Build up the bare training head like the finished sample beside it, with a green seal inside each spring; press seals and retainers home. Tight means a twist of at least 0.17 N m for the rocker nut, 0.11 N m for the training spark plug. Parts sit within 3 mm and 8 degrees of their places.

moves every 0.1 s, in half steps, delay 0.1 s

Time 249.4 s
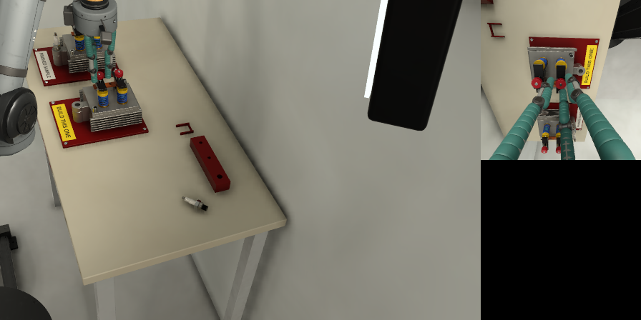C545 R439702519500600500484500401029e424603468

R500500500500430500500
R500500500500470500500
hold
R500500500499500498488
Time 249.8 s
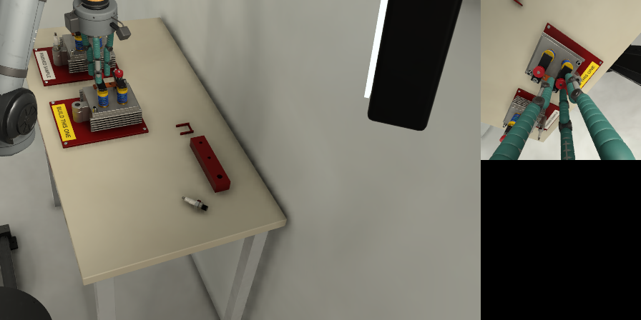C545 R439702519500600500516500401029e424603468

hold
hold
hold
hold
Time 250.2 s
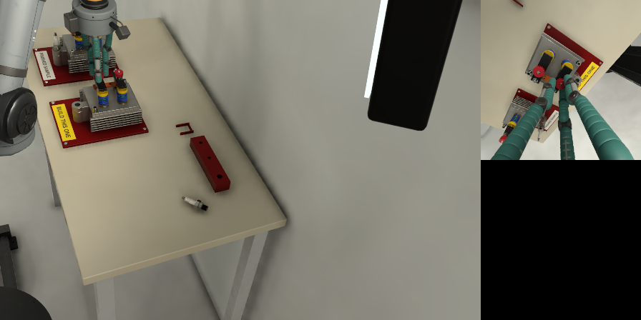C545 R439702519500600500516499401021e424603468

hold
R500500500500504500495
R500500500500536500500e503506497
R500500500500578500500
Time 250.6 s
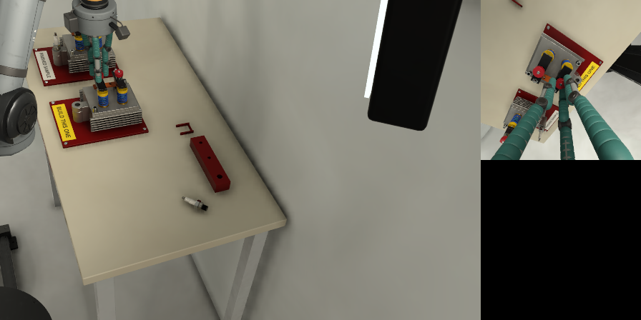C545 R439702519500600499505499400021e424603468

R502500499501602502500
R502500499500606500500
R502500499500608500500
R502500499500608500500
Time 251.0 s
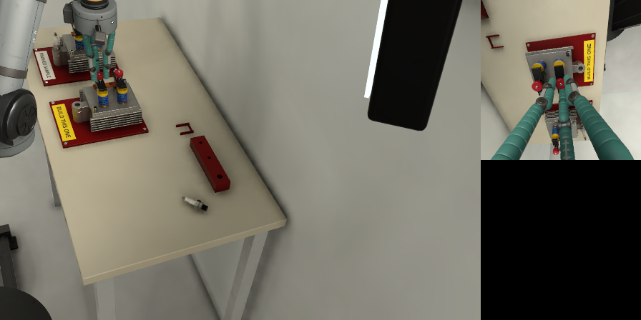C545 R439702519500600500434500424021e424603468

R502500499500608500500
R502500499500608500500
R502500499500608500500
R502500499500608500500
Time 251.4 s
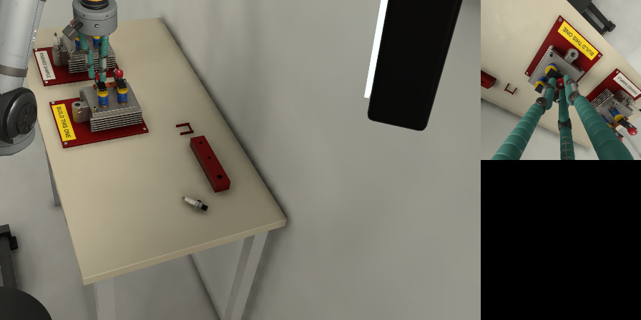C545 R439702519500600499400500495021e424603468

R502500499500606500500
R502500499500608500500
R501500497500608500500
R501500497500608500500
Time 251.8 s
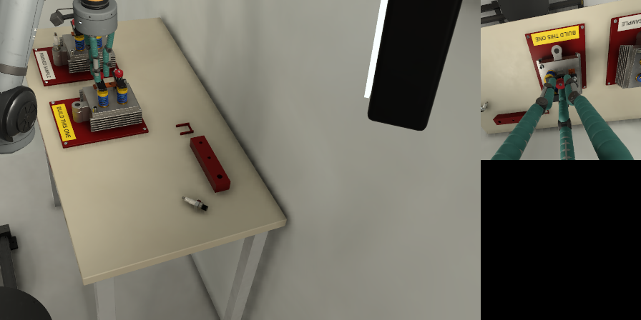C545 R439702519500600500426500567021e423602469

R501500497500608500500
R499500498500608500500
R499500498500606500500
R499500498500608500500e501504497
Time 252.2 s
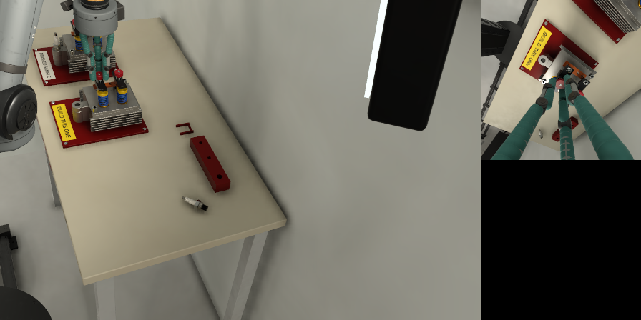C545 R439702519500600500496500600021e423602469

R499500498500608500500
R499500498500608500500
R500500500500608500500
R500500500500608500500
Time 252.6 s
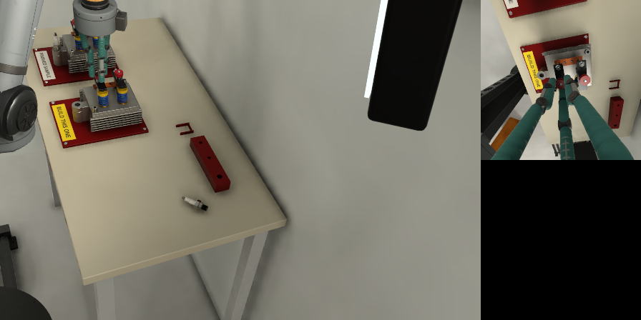C545 R439702519500600500569500572021e423602469

R500500500500606500500
R500500500500608500500
R500500500500608500500
R500500500500604500500
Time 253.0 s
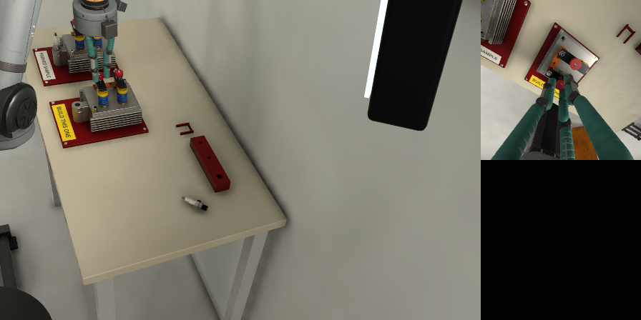C545 R439703519500600500600500501021e422601469

R500500500500572500500
R500500500500530500500
R500500500500506500500
hold
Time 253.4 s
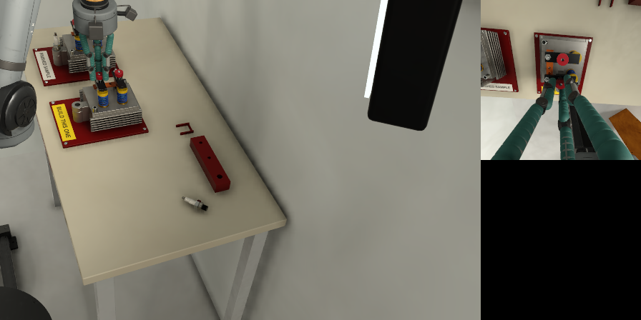C545 R439703519500600500595500469021e422601470

R500500500500500500510
R500500500500500500508
hold
hold
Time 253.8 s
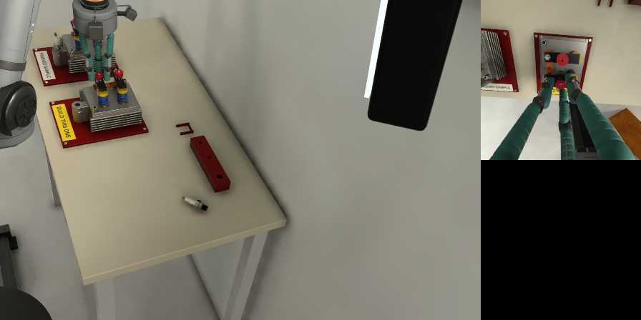C545 R439703519500600500595500469029e422601470

R500500500500496500500
R500500500500464500500
R500500500500422500500
R500500500500398500500
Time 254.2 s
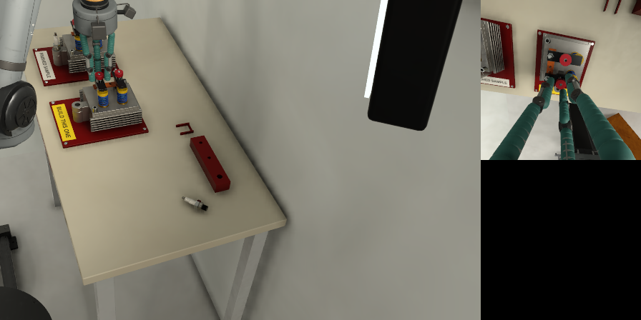C545 R439703519500600500600500497029e422601470

R500500500500394500500
R500500500500394500500
R500500500500392500500
R500500500500392500500
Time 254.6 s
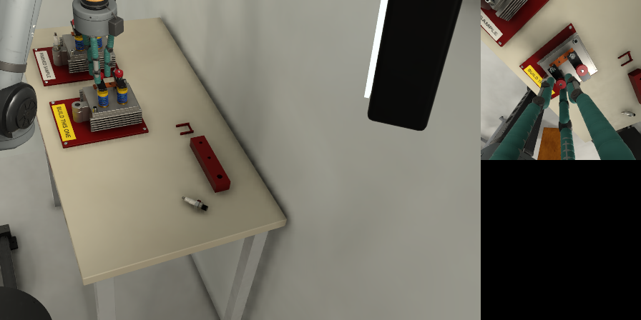C545 R439703519500600500573500569029e423601469

R500500500500392500500
R500500500500394500500
R500500500500394500500
R500500500500392500500
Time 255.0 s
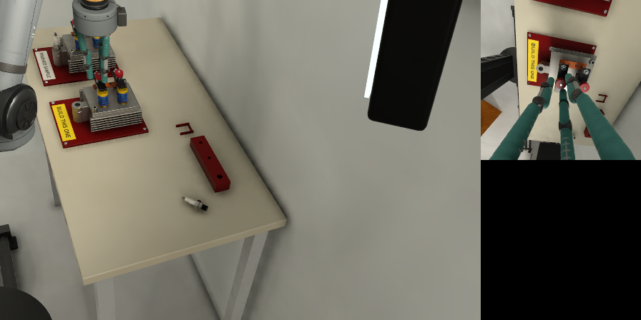C545 R439703519500600500512500599029e423602469

R500500500500392500500
R500500500500392500500
R502500499500392500500
R500500500500394500500
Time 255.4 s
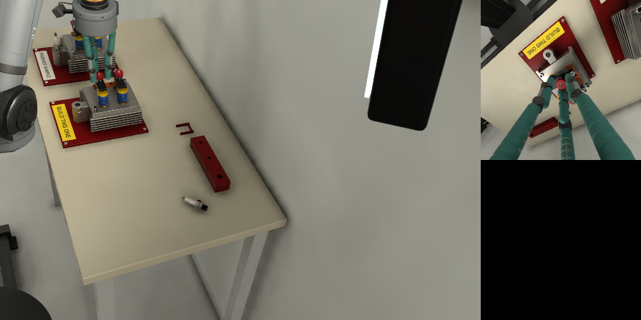C545 R439703519500600500429500571029e423602469

R500500500500394500500
R500500500498392501500
R500500500498392501500
R500500500500392500500
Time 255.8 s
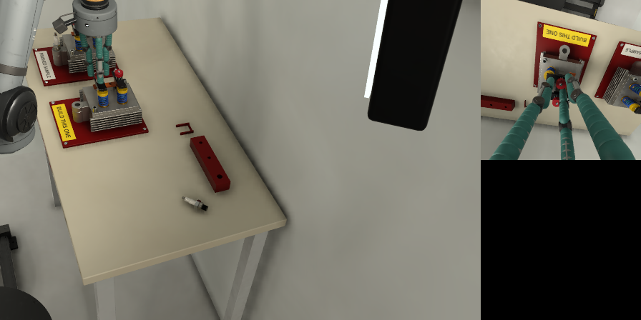C545 R439703519500600499400500499029e423602469

R500500500500392500500
R500500500500394500500
R501500502500392500500
R501500502500392500500
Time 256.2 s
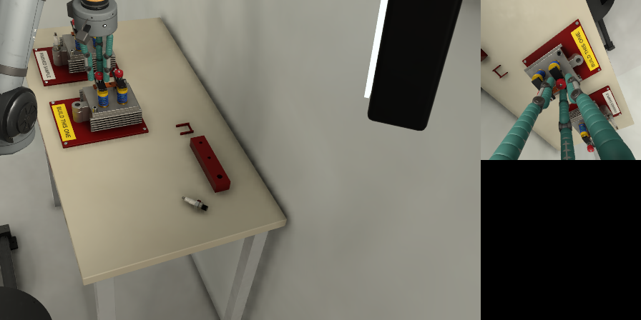C545 R439703519500600500431500428029e424603468

R500500500500392500500
R499500498500392500500
R500500500500396500500
R500500500500428500500
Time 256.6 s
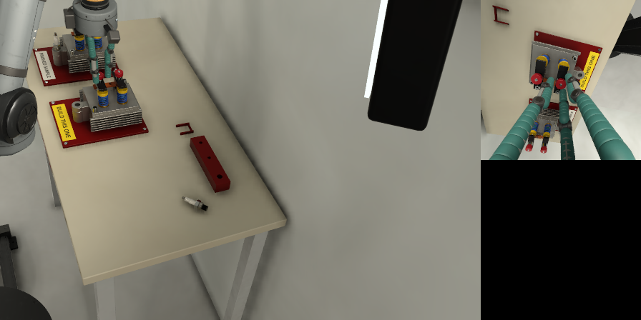C545 R439703519500600500503500400029e424603468

hold
hold
R500500500500500500482
hold
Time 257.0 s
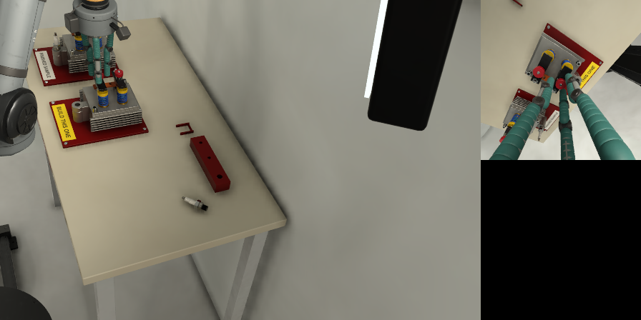C545 R439703519500600500516500401029e424603468

hold
hold
hold
hold
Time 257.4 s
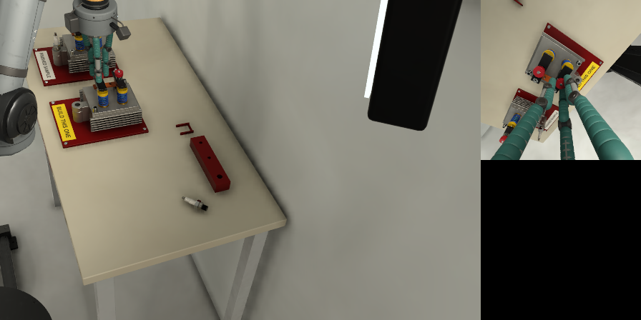C545 R439703519500600500516500401021e424603468

hold
hold
R499500498500504500500e503506497
R499500498500536500500
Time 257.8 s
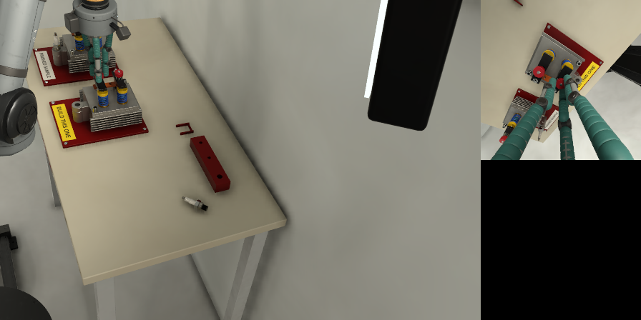C545 R439703519500600500515500401021e424603468

R499500498500576500500
R499500498500600500500
R499500498500606500500
R499500498500606500500
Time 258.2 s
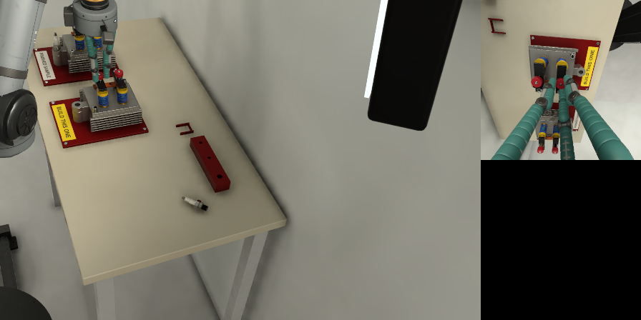C545 R439703519500600500460500408021e424603468

R499500498500606500500
R499500498500606500500
R499500498500606500500
R499500498500606500500
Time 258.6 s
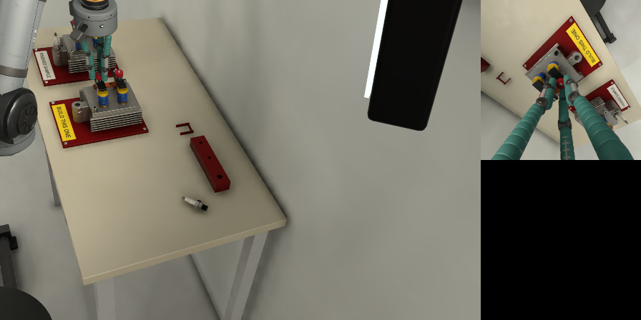C545 R439703519500600500407500463021e424603468

R500500500500606500500
R500500500500606500500
R500500500500606500500
R500500500500606500500
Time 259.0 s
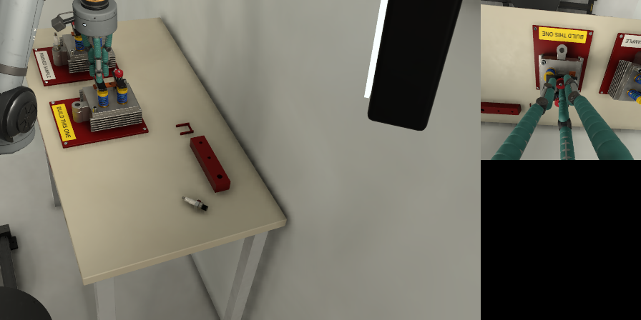C545 R439703519500600500408500540021e423602469

R500500500500606500500
R500500500500606500500e504504499
R500500500500608500500
R500500500500606500500
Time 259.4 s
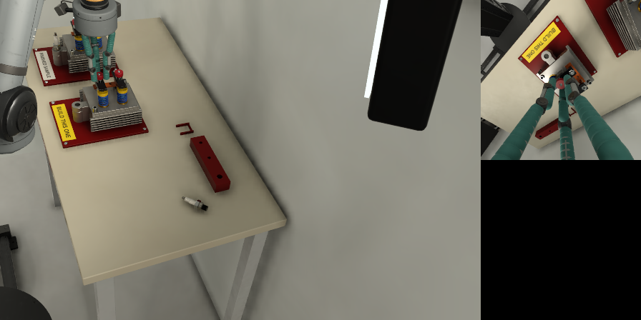C545 R439703519500600499473501596021e424603469

R500500500500606500500
R500500500500606500500
R500500500500606500500
R500500500500606500500
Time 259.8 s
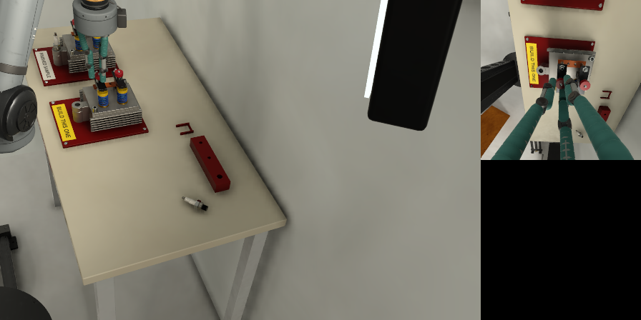C545 R439703519500600499549501587021e423602469

R500500500500606500500
R500500500500590500500
R502500499500570500500
R502500499500558500500
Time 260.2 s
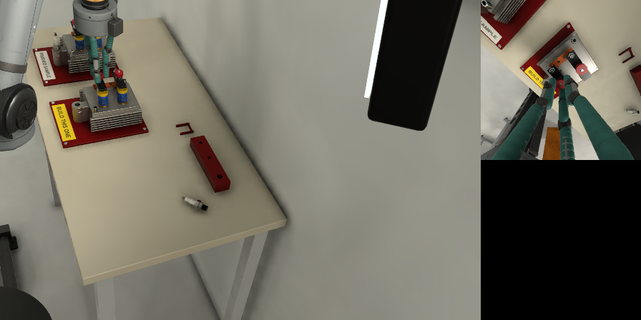C545 R439703519500600499592501538021e423601470

R502500499500554500500
R502500499500538500500
hold
hold
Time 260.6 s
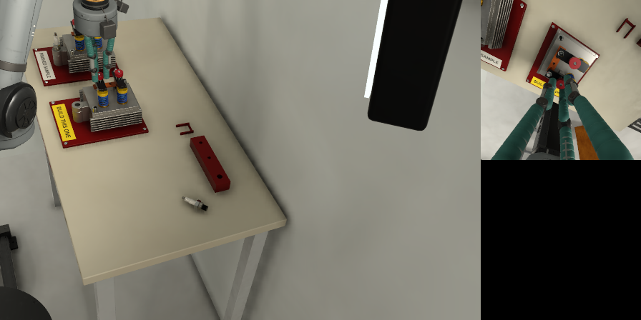C545 R439703519500600499599500513021e423601470

R502500499500502500510
R502500499500502500509
hold
hold
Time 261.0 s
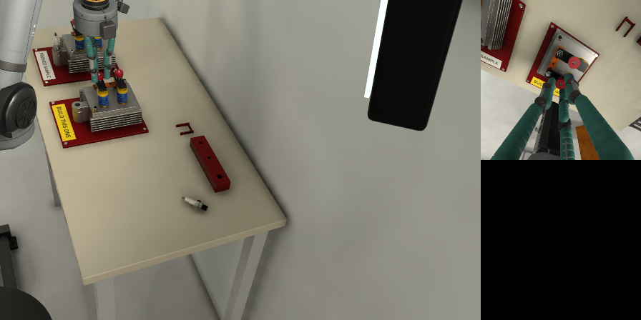C545 R439703519500600499599500513030e423601470

hold
R500484500
R504464494
R521456477500496500500
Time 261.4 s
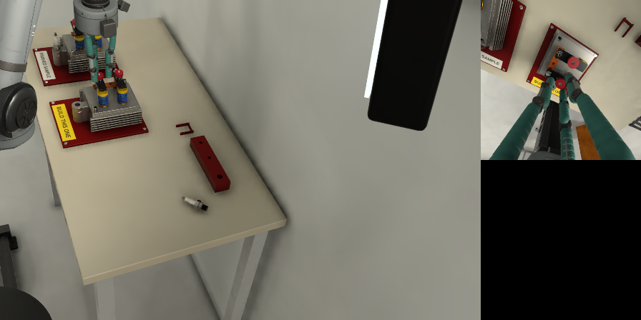C545 R439700519500600499599500512030e423601469

R540462456500492500500
R560478435500488500500
R569494425500486500500
R574506421500484500500
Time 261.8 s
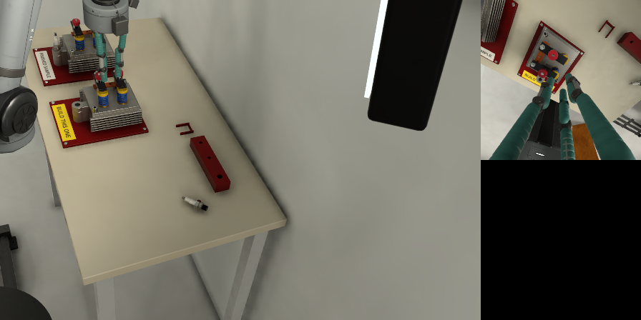C545 R449694508500600500598500519030e425598460

R574512421500484500500
R574518421500484500500
R572524422499486498500
R572528422499486498500
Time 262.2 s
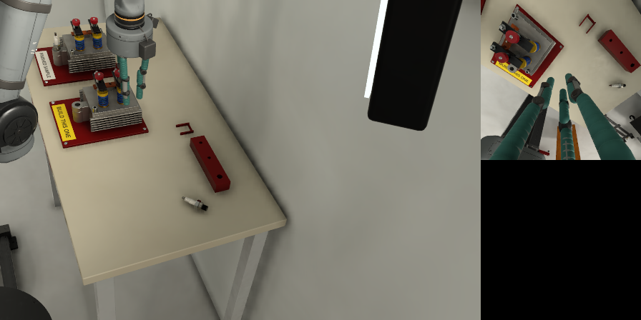C545 R466698489500600500595500532030e433597447

R571530424497486499500
R571534424498486501500
R570538427500484500500
R569542425501484497500e545524462
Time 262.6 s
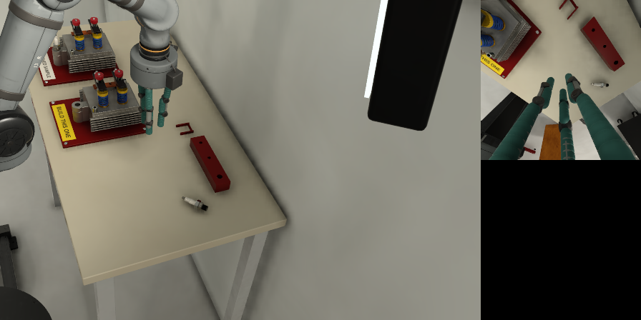C545 R481705472499600500591501542030e442600441

R568544428501486497500
R565548431499486498500
R562554434499484498500
R553560444499486498500
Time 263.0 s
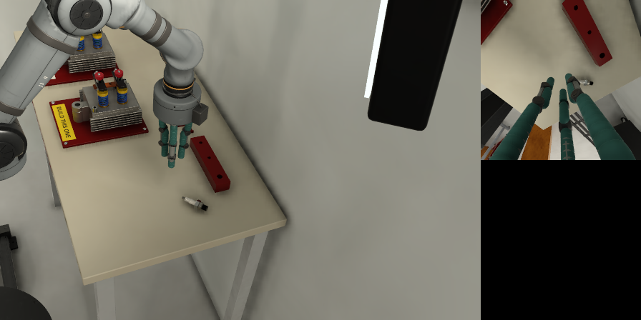C545 R495716457499600500585501552030e453607435

R543560452499488498500
R529554469499492498500
R517546483501494497500
R507528495
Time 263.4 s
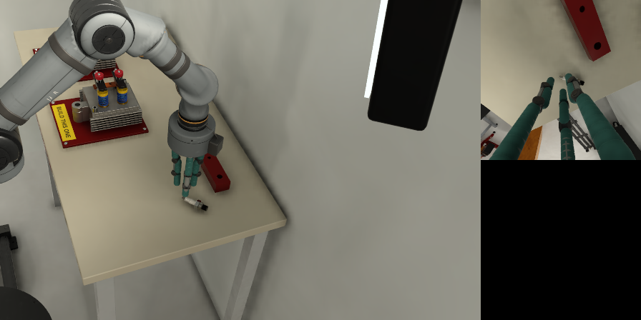C545 R502728450500600500581500558030e462614432

R501510497
R500500500
hold
hold
